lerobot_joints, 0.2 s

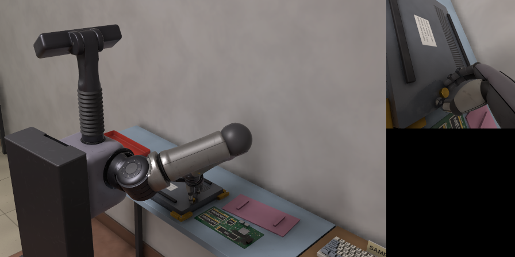R joints 123 41 30 132 31 36 -85, 418 -74 42, 0 0 -100, 90 44 0, 25, tips 13 20 104, 20 58 105, 5 58 105, -8 34 55. Torso joints 745. Base. Camera -711 -957 991, 71 56 -43, 63 -78 3
{"j1.pos": 123.3, "j2.pos": 40.8, "j3.pos": 30.2, "j4.pos": 131.7, "j5.pos": 31.4, "j6.pos": 35.9, "j7.pos": -84.8, "grip.pos": 31, "thumb_x.pos": 13.0, "thumb_y.pos": 20.2, "thumb_z.pos": 104.3, "index_x.pos": 19.5, "index_y.pos": 57.8, "index_z.pos": 105.1, "middle_x.pos": 4.9, "middle_y.pos": 58.5, "middle_z.pos": 105.2, "ring_x.pos": -8.5, "ring_y.pos": 33.7, "ring_z.pos": 55.0, "t1.pos": 745.4, "forward.pos": 0.0, "left.pos": 0.0, "turn_left.pos": 0.0}

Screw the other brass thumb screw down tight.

{"j1.pos": 122.9, "j2.pos": 40.7, "j3.pos": 30.9, "j4.pos": 132.0, "j5.pos": 31.9, "j6.pos": 37.7, "j7.pos": -83.3, "grip.pos": 21, "thumb_x.pos": 13.0, "thumb_y.pos": 24.2, "thumb_z.pos": 104.3, "index_x.pos": 19.5, "index_y.pos": 53.8, "index_z.pos": 105.1, "middle_x.pos": 4.9, "middle_y.pos": 53.5, "middle_z.pos": 105.1, "ring_x.pos": -8.5, "ring_y.pos": 33.7, "ring_z.pos": 55.1, "t1.pos": 745.4, "forward.pos": 0.0, "left.pos": 0.0, "turn_left.pos": 0.0}
